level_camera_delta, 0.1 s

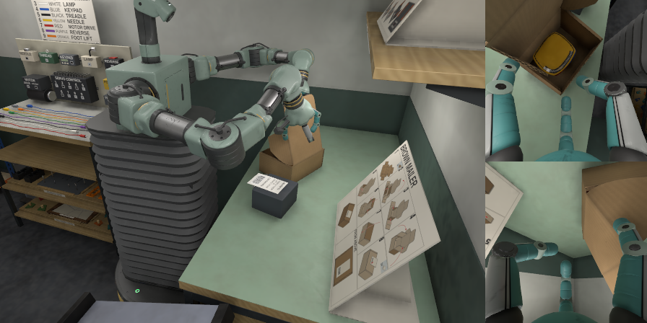R 223 433 942, 44 85 29, -14 -25 96, 69, tips 0 -22 133, 73 41 145, -19 11 133. L 211 462 1188, -16 85 -50, -89 -34 -29, 75, tips 0 27 147, 72 -43 146, -23 -13 146. Base. Camera 645, 0 49 87, 100 -1 0

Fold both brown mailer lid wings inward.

R503500502500501500497t500499500i492504503m500500500 L499499498500501500499t500501500i501508500m500500500 B500500500
